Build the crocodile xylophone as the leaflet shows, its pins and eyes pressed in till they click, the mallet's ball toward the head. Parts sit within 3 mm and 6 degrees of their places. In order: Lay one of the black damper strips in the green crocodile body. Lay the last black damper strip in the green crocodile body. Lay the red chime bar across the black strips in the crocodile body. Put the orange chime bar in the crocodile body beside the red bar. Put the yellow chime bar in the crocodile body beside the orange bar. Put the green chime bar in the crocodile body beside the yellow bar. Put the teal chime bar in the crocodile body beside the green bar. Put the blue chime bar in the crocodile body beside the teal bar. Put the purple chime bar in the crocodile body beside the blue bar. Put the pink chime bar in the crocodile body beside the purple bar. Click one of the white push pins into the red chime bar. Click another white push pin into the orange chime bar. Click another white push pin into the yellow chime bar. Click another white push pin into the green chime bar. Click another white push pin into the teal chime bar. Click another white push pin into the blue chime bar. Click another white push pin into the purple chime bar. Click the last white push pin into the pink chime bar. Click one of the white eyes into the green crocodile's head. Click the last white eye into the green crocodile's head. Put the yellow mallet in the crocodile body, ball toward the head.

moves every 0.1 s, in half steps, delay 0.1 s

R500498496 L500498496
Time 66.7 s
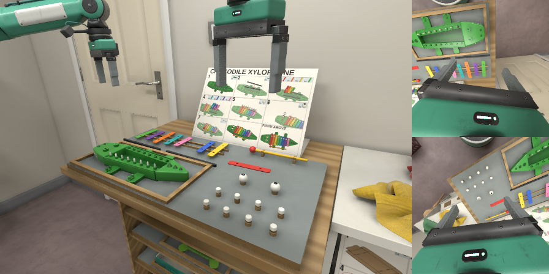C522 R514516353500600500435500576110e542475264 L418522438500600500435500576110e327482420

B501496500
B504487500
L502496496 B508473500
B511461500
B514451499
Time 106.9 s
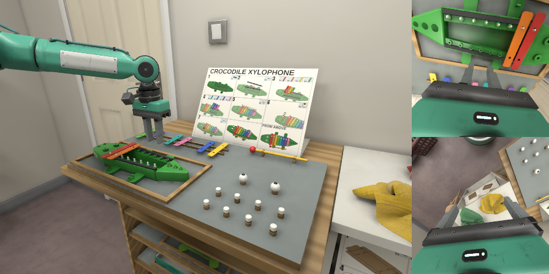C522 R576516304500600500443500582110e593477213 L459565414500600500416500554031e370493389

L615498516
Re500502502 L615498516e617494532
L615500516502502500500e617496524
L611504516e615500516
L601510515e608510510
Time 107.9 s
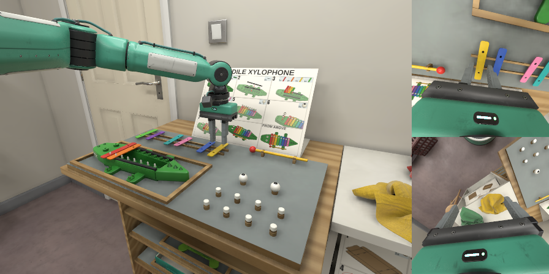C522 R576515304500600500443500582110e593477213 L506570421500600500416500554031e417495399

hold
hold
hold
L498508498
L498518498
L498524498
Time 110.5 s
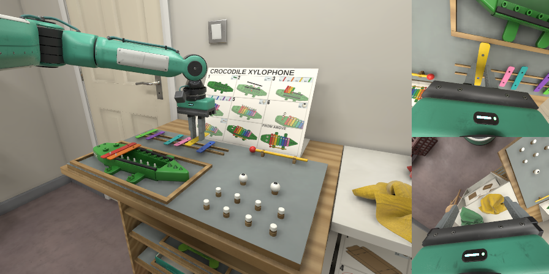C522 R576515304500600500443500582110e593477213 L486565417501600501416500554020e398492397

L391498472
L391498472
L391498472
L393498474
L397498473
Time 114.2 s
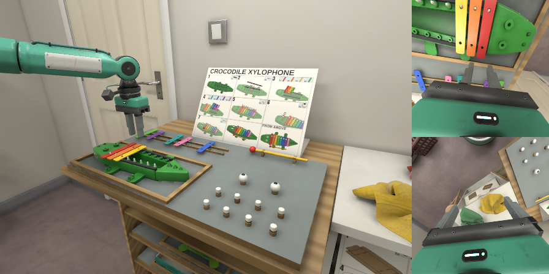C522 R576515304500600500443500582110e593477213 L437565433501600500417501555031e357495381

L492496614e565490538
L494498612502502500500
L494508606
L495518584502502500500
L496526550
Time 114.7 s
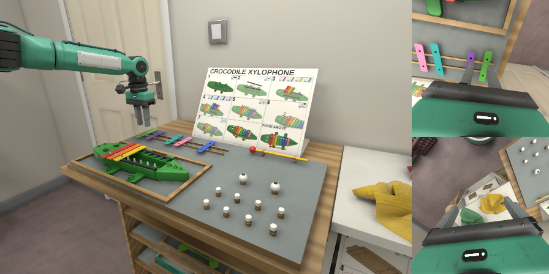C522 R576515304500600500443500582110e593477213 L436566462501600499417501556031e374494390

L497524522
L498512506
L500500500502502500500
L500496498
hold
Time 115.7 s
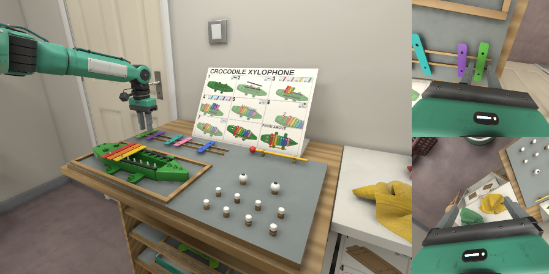C522 R576515304500600500443500582110e593477213 L436574467501600500418501557031e381496393

L500510496
L498504498
L498500498
hold
L500498496502500502468
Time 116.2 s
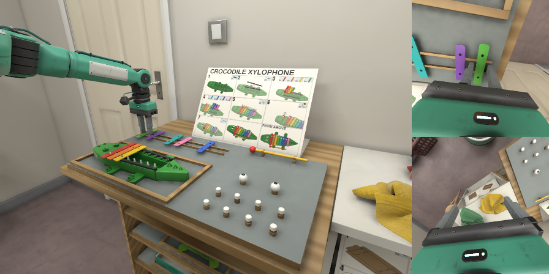C522 R576515304500600500443500582110e593477213 L436577467501600500418501557031e381497393

hold
L500496498500500500500
L500496498
hold
hold
hold
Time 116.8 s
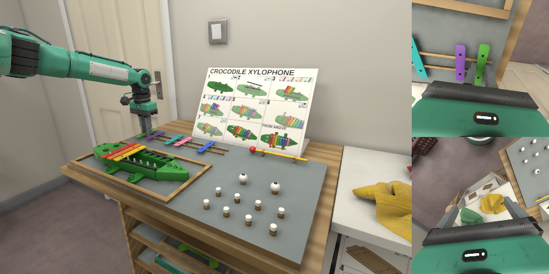C522 R576515304500600500443500582110e593477213 L436577467501600500418500557020e381497393

L500480496
L502462492
L503448470e478480493
L506446446500498500500
L509458420
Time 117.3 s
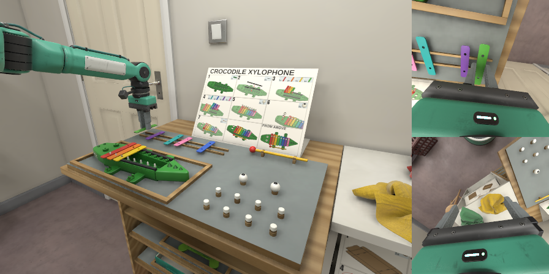C522 R576515304500600500443500582110e593477213 L436569463500600501418500557020e378495392

L513476404500498500500
L516488393
L516496389498498500500
L514498391
L514498391
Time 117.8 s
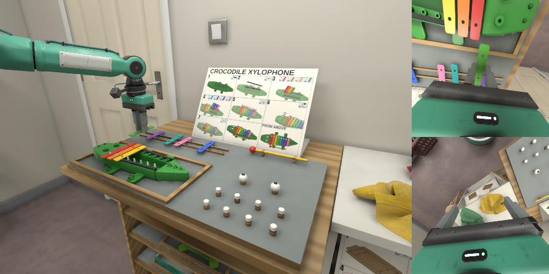C522 R576515304500600500443500583110e593476213 L439565438500600501417499556020e364494385

L514498391498498500500
L514498391
L513500398
L513500408498498498500
L510504430
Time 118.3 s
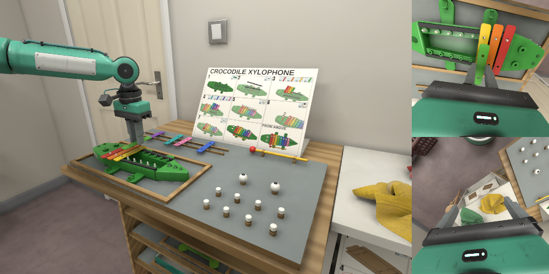C522 R576515304500600500443500582110e593476213 L442565411500600501416499555020e355494380

L506508454
L503506476
hold
L500498496
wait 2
L498500498
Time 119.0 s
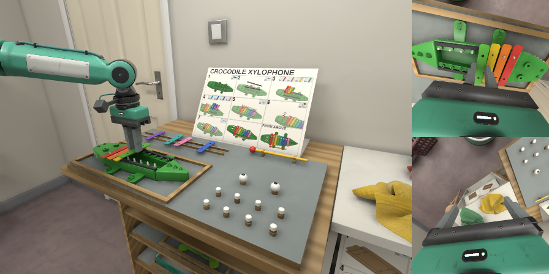C522 R576515304500600500443500582110e593476213 L443567403501600500416500554020e354494379

L498502498500498502500
L500504498
L500506496
L500508496
L500508498
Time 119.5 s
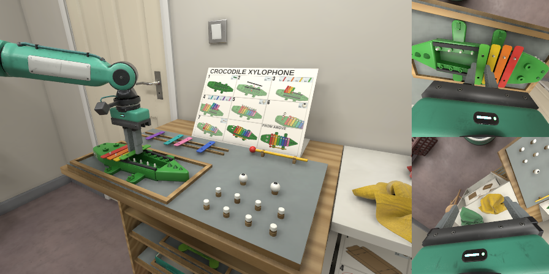C522 R576515304500600500443500582110e593476213 L443568403500600500416500554020e354494379

L500506498
hold
L500500496
hold
hold
hold
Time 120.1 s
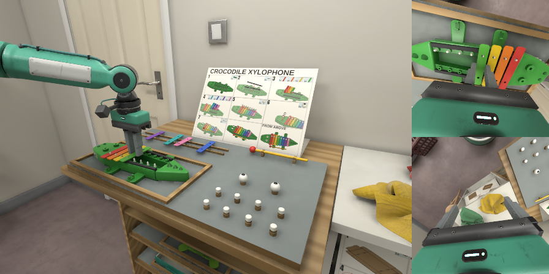C522 R576515304500600500443500582110e593476213 L443570403500600500416500554020e354494379

L500498498500500500510
L500498498500500500505
hold
hold
hold
hold
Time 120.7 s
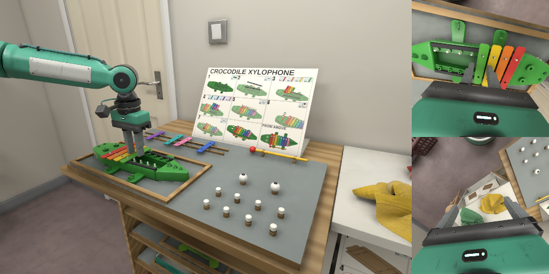C522 R576515304500600500443500582110e593476213 L443570403500600500416500554026e355494379

L500490498
L500478498
L506472512502500498506
L517476533
L530484559500498500500
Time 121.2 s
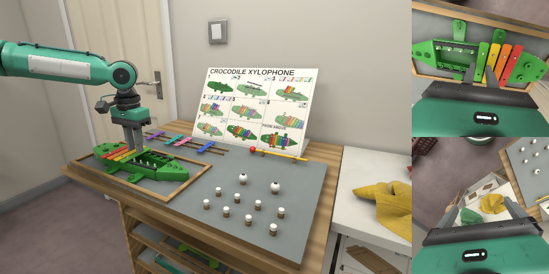C522 R576515304500600500443500582110e593476213 L444567404500600501416500554031e354494379

L541492577
L543496589500498500500
L543498591
L543496589502498500500
L543496589e579500537
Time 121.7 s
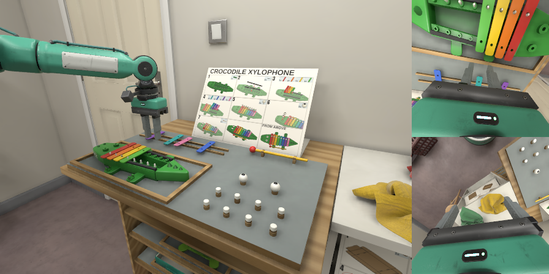C522 R576515304500600500443500582110e593476213 L454565424501600500415501552031e368495388

L541502583502498500500e579498533
L539510577502496500500
L528520559
L517526537
L507522516
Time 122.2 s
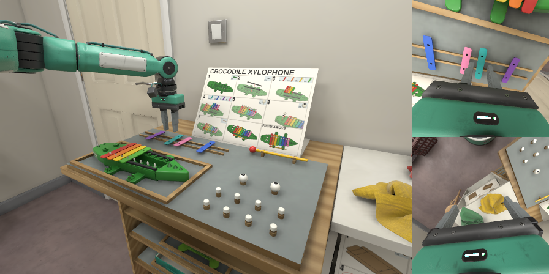C522 R576515304500600500443500582110e593476213 L465567445500600499414501550031e386496395

L500510502
hold
hold
hold
L500508498
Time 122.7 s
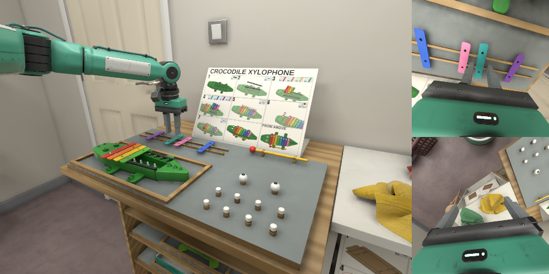C522 R576515304500600500443500582110e593476213 L466571447501600500414500550031e389497395

L500518498500498500500
L500522498
L500520496
L498514496
L498508498
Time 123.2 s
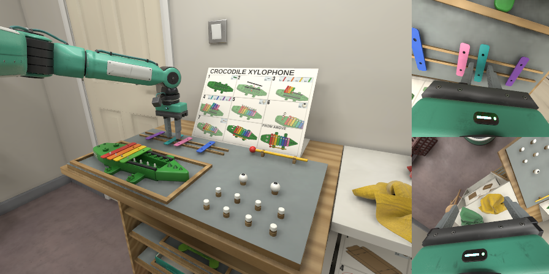C522 R576515304500600500443500582110e593476213 L466575447501600500413501550031e390498396

L500502498
hold
L500498498502500500468
hold
L498498496500500500500
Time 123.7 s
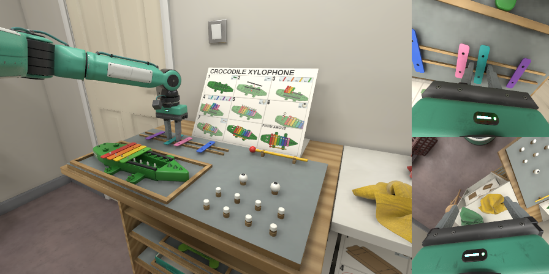C522 R576515304500600500443500582110e593476213 L466577448501600500413500550023e390499396

hold
hold
hold
L500482498
L498464492
L493450474500502500500
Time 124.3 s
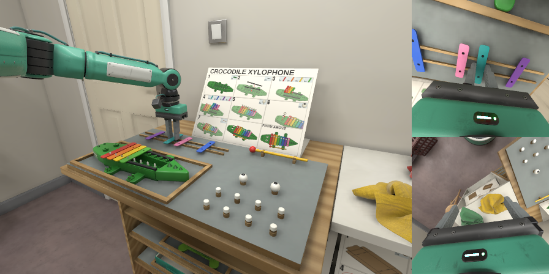C522 R576515304500600500443500582110e593476213 L466575448501600500413500550020e389499395

L486444452
L478456429500502500500
L471472411e441486480
L467488403498502500500e441490476
L467494401498502500500e443494476
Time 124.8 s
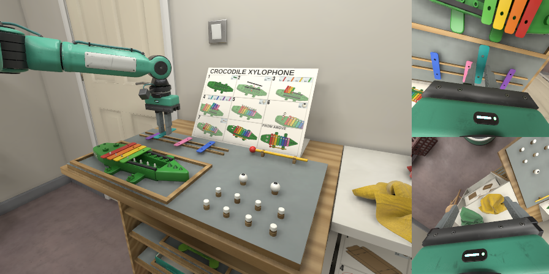C522 R576515304500600500443500582110e593476213 L460565432501600501414500551020e377495392

L467498401498502500500
L469498399498502500500
L471500405498504500500
L473500417
L480504437
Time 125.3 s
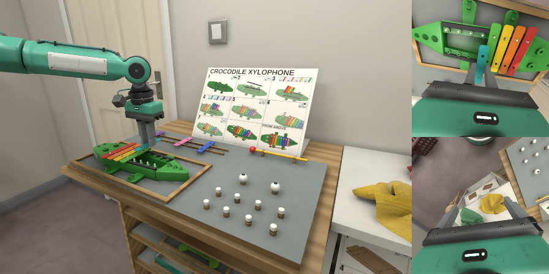C522 R576515304500600500443500582110e593476213 L451565407501600501415500553020e362494384

L487506456500502500500
L493506478
hold
hold
hold
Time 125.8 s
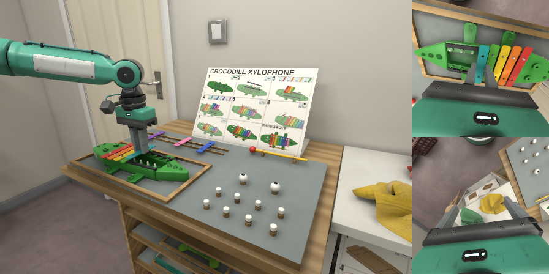C522 R576515304500600500443500582110e593476213 L449567400501600501416500554020e357494381

hold
L500500498
L498504498
L498508498
L500508498
L500508498
L500506498
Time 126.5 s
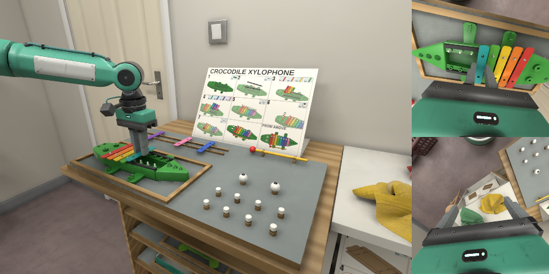C522 R576515304500600500443500582110e593476213 L448568400501600501416500554020e358495382

L500504496
hold
hold
L500498498
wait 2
L500498498500500500510
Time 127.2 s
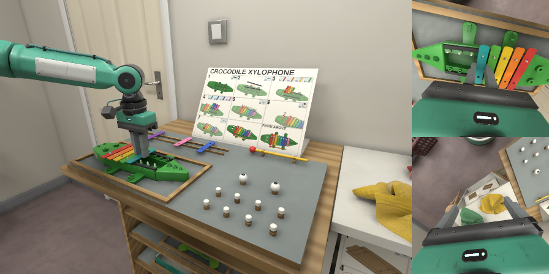C522 R576515304500600500443500582110e593476213 L449570400501600501416500554020e358495382

L500498498500500500505
hold
hold
L500490498
L502476498
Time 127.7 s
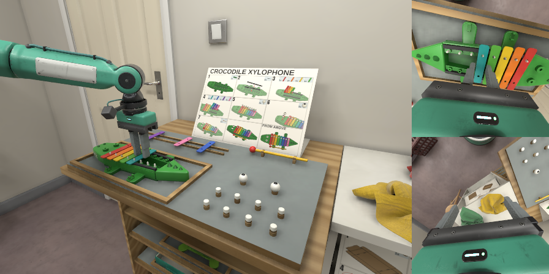C522 R576515304500600500443500582110e593476213 L449570400501600500416500554025e358495382

L516470507500500500506
L541476523
L565486540
L584494549500498502500e588500549
L590498553e600496549
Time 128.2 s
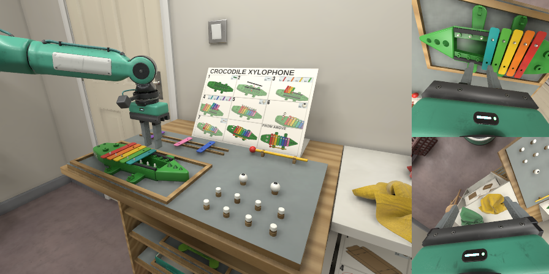C522 R576515304500600500443500583110e593476213 L459565406500600500416500554031e365495386

L592496555
L592496555
L592498555
L590502553
L584510547e597508517
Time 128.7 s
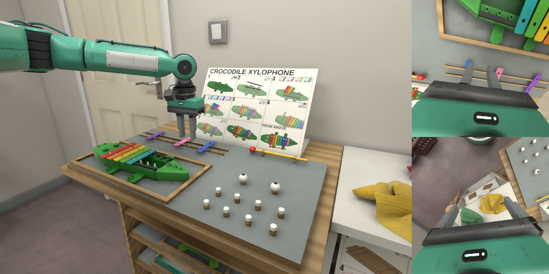C522 R576515304500600500443500582110e593476213 L483565421500600500415500553031e391495396

L565518538e582510511
L539526523502498498500e556512506
L514526510e530510503
L502512502e514506502
hold
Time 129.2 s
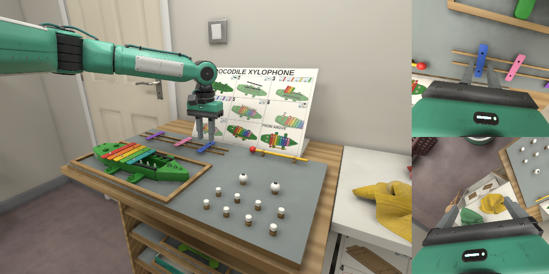C522 R576515304500600500443500582110e593476213 L496571428500600500415500553031e408497398

hold
hold
L500508496
L498518496
L498524498
